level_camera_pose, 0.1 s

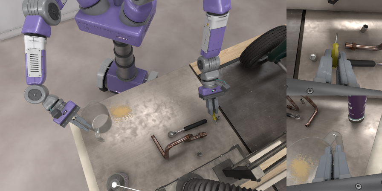R -228 687 160, 70 57 -42, -54 5 -84, 7. L 321 727 244, 22 66 -72, -97 4 -25, 14. Camera 830, 0 91 40, 100 0 0
R443672290570557458446505416007 L580682311522566428403504475014

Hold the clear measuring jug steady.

R443672290571557458446505416000 L573672305516571432402507483007
